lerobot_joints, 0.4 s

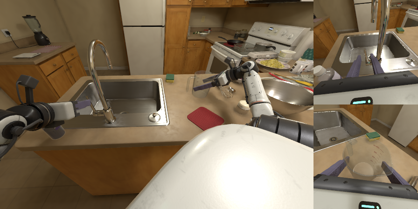R joints -14 54 65 68 -100 82 -55, 363 -744 72, 79 3 -62, 4 -100 0, 128. L joints 55 6 -48 94 -144 64 18, 599 -126 158, 59 -63 -50, -70 -71 6, 36. Torso joints 392. Camera 127 -63 457, 52 -57 -64, -74 -68 0
{"right_j1.pos": -13.7, "right_j2.pos": 54.2, "right_j3.pos": 64.8, "right_j4.pos": 68.5, "right_j5.pos": -100.3, "right_j6.pos": 81.8, "right_j7.pos": -54.7, "right_grip.pos": 100, "left_j1.pos": 54.8, "left_j2.pos": 6.1, "left_j3.pos": -47.9, "left_j4.pos": 93.9, "left_j5.pos": -144.4, "left_j6.pos": 64.2, "left_j7.pos": 18.3, "left_grip.pos": 28, "t1.pos": 392.2}

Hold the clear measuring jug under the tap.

{"right_j1.pos": -13.9, "right_j2.pos": 54.0, "right_j3.pos": 65.0, "right_j4.pos": 68.8, "right_j5.pos": -100.3, "right_j6.pos": 81.8, "right_j7.pos": -54.6, "right_grip.pos": 62, "left_j1.pos": 54.8, "left_j2.pos": 6.1, "left_j3.pos": -47.9, "left_j4.pos": 94.0, "left_j5.pos": -144.4, "left_j6.pos": 64.2, "left_j7.pos": 18.3, "left_grip.pos": 28, "t1.pos": 392.2}
